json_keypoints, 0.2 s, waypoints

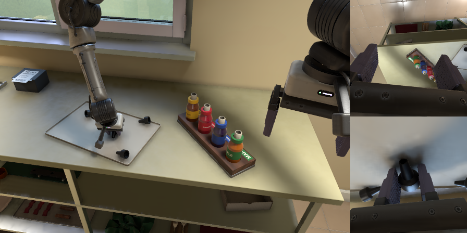R 189 -368 25, -43 -16 -89, 35 -94 0, 31. L 483 233 457, 0 0 -100, 0 -100 0, 94. Base. Camera 849 169 718, -74 -31 -60, -40 92 2
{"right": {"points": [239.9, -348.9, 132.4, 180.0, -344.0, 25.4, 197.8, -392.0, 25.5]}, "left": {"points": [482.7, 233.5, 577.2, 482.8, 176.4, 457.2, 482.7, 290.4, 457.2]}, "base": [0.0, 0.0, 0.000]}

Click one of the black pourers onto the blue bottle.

{"right": {"points": [235.6, -345.6, 144.9, 180.6, -346.0, 36.4, 194.4, -383.2, 36.8]}, "left": {"points": [482.5, 233.7, 577.0, 482.5, 176.6, 457.0, 482.5, 290.6, 457.0]}, "base": [0.0, 0.1, 0.000]}
